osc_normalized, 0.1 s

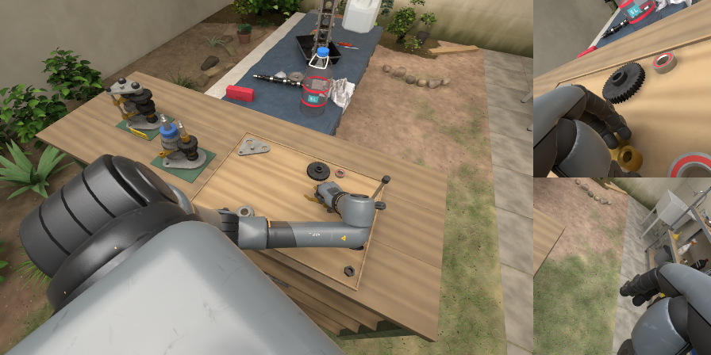R 486 -381 331, 0 0 -100, 100 0 0, 96, tips 17 -13 122, 29 106 123, 6 107 125, -18 107 121. L 536 170 27, 5 9 -99, -50 -86 -10, 36, tips 16 -21 124, 26 -73 125, 6 -73 125, -13 -40 67. Base. Head 43 54. Camera 103 49 721, 43 40 -81, 68 -73 0

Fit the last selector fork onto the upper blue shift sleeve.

[0.000, 0.000, 0.000, 0.000, 0.000, 0.000, -1.00, 0.000, 0.000, 0.000, 0.000, 0.000, 0.000, 0.000, 0.000, 0.000, 0.000, 0.000, 0.000, 0.000, 0.000, 0.000, 0.000, 0.000, 0.000, 0.32, 0.005, -0.024, -0.001, 0.001, 0.019, 0.002, 0.000, 0.020, 0.000, 0.000, 0.000, 0.000, 0.000, 0.000, 0.000, 0.000, 0.000]
